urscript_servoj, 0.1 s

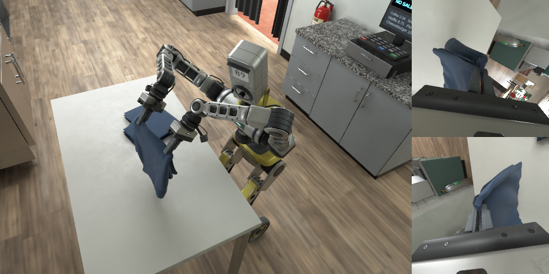R joints 137 51 -106 114 -91 72 -29, 485 -181 1109, 69 9 -71, -72 -3 -70, 7. L joints 151 14 -119 104 -79 61 -6, 475 21 1109, 70 -3 -71, 71 3 70, 5. Torso joints 308. Base. Camera 814 678 1937, -43 -55 -72, -80 59 3
servoj([2.3915, 0.8891, -1.8448, 1.9919, -1.5960, 1.2628, -0.5079]) # right
rq_move(238) # right
servoj([2.6344, 0.2513, -2.0829, 1.8080, -1.3720, 1.0651, -0.1078]) # left
rq_move(244) # left
set_torso([0.308])
set_base([0.000, 0.000, 0.0000])

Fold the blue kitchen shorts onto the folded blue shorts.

servoj([2.3796, 0.9056, -1.8647, 2.0401, -1.7176, 1.2163, -0.4462]) # right
rq_move(239) # right
servoj([2.6127, 0.2563, -2.0793, 1.8522, -1.5139, 1.0678, -0.0066]) # left
rq_move(255) # left
set_base([0.000, 0.000, -0.0004])
